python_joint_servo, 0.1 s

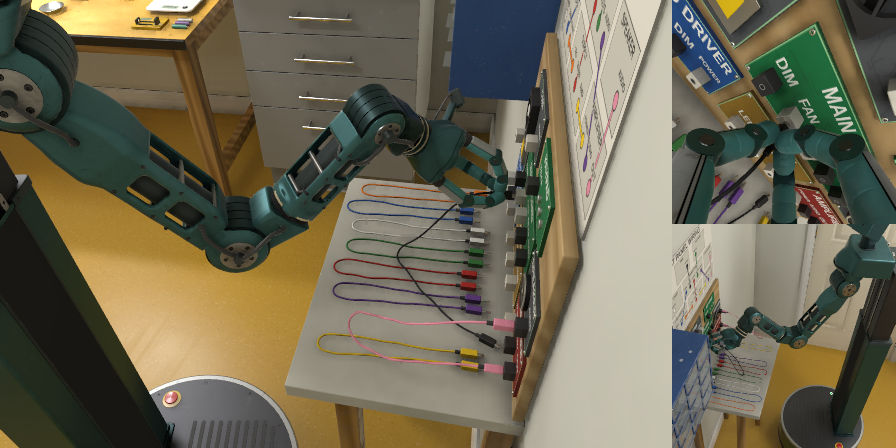R joints -14 25 110 18 -91 74, 639 119 175, 83 -16 -54, 10 -90 42, 1, tips 0 -13 151, 1 0 146, -11 6 151. Torso joints 649. Camera 447 -539 746, -6 72 -69, 100 3 -6
arm.servo_j([-0.238, 0.437, 1.913, 0.319, -1.581, 1.295])
arm.gripper.move(0.001)
arm.move_thumb(0.000, -0.013, 0.151)
arm.move_index(0.001, 0.000, 0.146)
arm.move_middle(-0.011, 0.006, 0.151)
torso.move(0.649)

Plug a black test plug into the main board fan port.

arm.servo_j([-0.227, 0.454, 1.872, 0.324, -1.559, 1.281])
arm.gripper.move(0.000)
arm.move_thumb(0.000, -0.001, 0.146)
arm.move_index(-0.005, -0.003, 0.143)
arm.move_middle(0.005, -0.003, 0.142)
